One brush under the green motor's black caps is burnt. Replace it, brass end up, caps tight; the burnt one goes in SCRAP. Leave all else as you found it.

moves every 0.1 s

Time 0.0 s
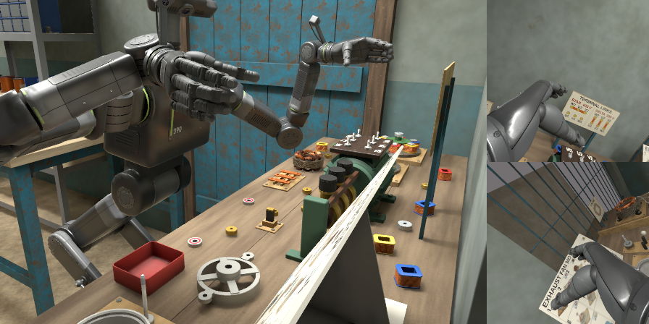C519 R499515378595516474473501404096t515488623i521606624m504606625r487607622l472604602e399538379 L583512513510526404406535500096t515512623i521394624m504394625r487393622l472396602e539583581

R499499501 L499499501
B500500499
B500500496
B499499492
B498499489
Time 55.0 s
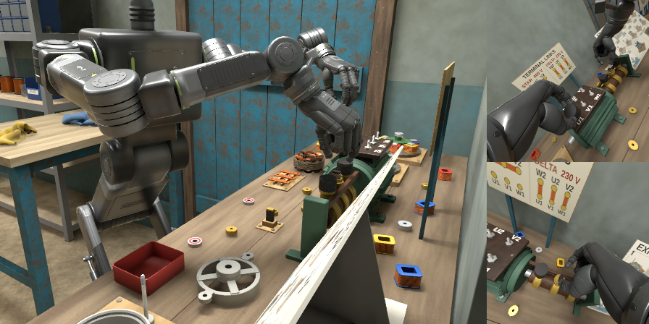C519 R548557429515596523584500446015t515526624i515568625m506543574r490541566l479539560e444528412 L563541494511594468453534582025t515474624i523434625m507434625r490457556l478458551e534530602

L499499500
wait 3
R499503500
R498508500
R498513500
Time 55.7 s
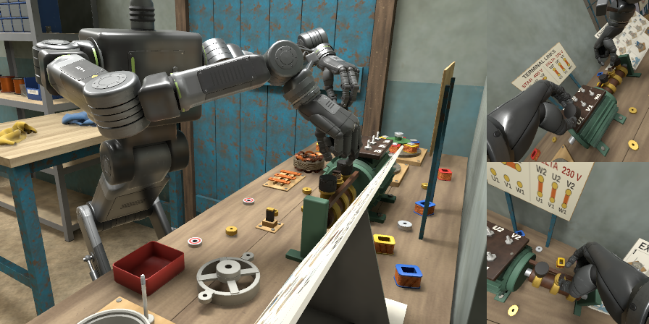C519 R548559429515596523584500446015t515526624i515568625m506543574r490541566l479539560e444529412 L563541494511594468453534582025t515474624i523434625m507434625r490457556l478458551e534530602

R498515499
R498514500
R498512500
R499507500
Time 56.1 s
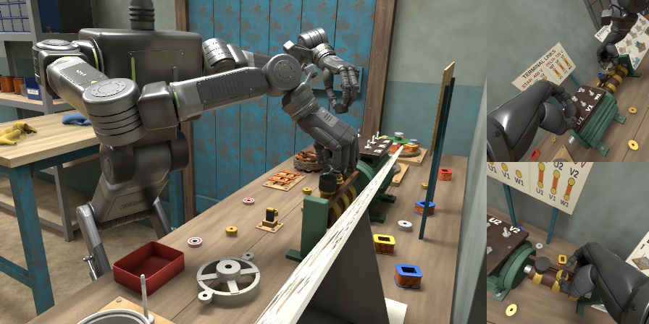C519 R547565429515596523584500446015t515526624i515568625m506543574r490541566l479539560e443532412 L563541494511594468453534582025t515474624i523434625m507434625r490457556l478458551e534530602

R499505499
R499502500
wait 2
Rt500502500i500498500
Rt500504500i500496500
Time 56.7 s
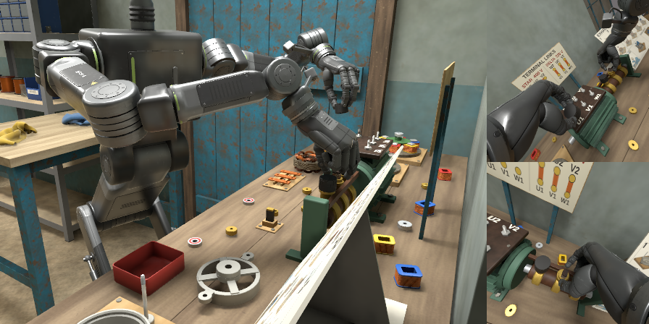C519 R548566429515596523584500446014t515526624i515568625m506543574r490541566l479539560e443533412 L563541494511594468453534582025t515474624i523434625m507434625r490457556l478458551e534530602

Rt500504500
Rt500504500i500496500
Rt500503500i500496500
Rt500503500i500496500
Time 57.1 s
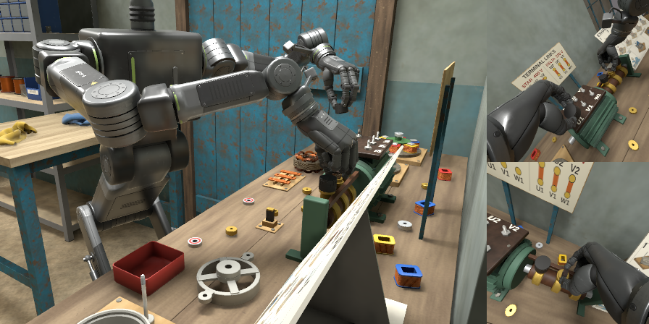C519 R548566429515596523584500446007t515531624i516563625m506543574r490541566l479539560e443533412 L563541494511594468453534582025t515474624i523434625m507434625r490457556l478458551e534530602

Rt500503500i500496500
Rt500503500i500495500
Rt500501499i500498499
Rt500508497i501492497m500500498r500500498l500500498
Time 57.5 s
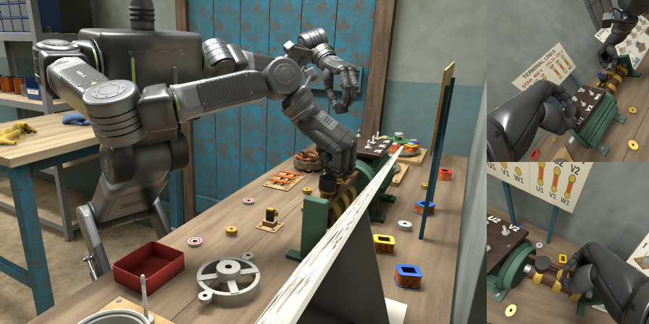C519 R548566429515596523584500446005t515532624i515560626m506543574r490541566l479539560e443533412 L563541494511594468453534582025t515474624i523434625m507434625r490457556l478458551e534530602

Rt501515495i502487495m500500497r500500497
Rt502517495i503485495m500500497r500500497l501500497
Rt502515495m500500497r500500497
Rm500500497r500500497l501501497
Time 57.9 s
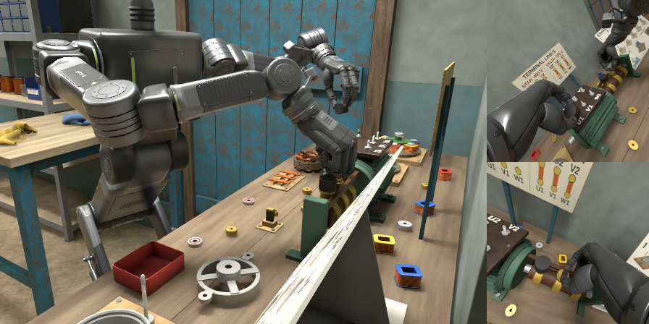C519 R548566429515596523584500446002t515534624i517560625m507543571r490540563l479539557e443533412 L563541494511594468453534582025t515474624i523434625m507434625r490457556l478458551e534530602

Ri502485494m500500497r500500497
Rm500500497r500500497l500500498
Rm500500497r500500497l500500498
hold
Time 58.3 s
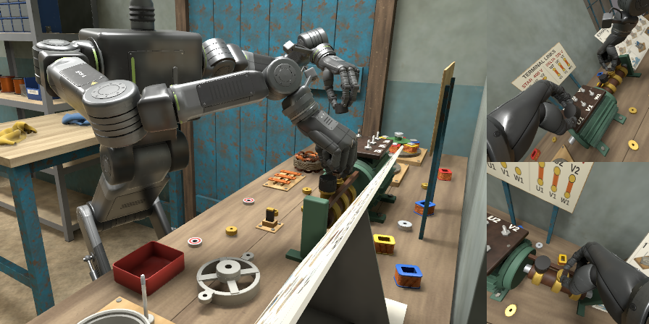C519 R548566429515596523584500446003t515534624i517559625m507544567r490540559l479540554e443533412 L563541494511594468453534582025t515474624i523434625m507434625r490457556l478458551e534530602

R499498500t502515495m500500497r500501498l500501498
R499496500
R499493500
R499489500m500501498r499501499l500501499
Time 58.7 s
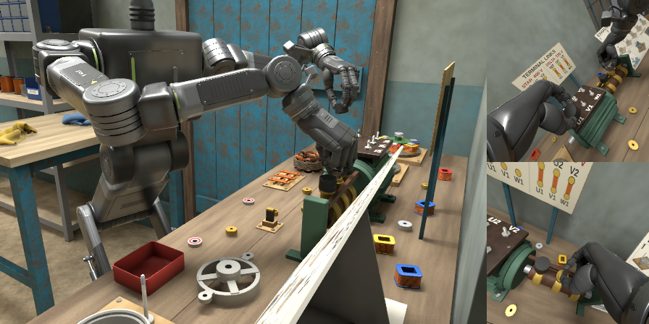C519 R548564429515596523584500446003t515534624i517559625m507544564r490541557l478541552e443533412 L563541494511594468453534582025t515474624i523434625m507434625r490457556l478458551e534530602

R498484500
R496477499
R490472499r500501499
R483470498500501500500e493490492
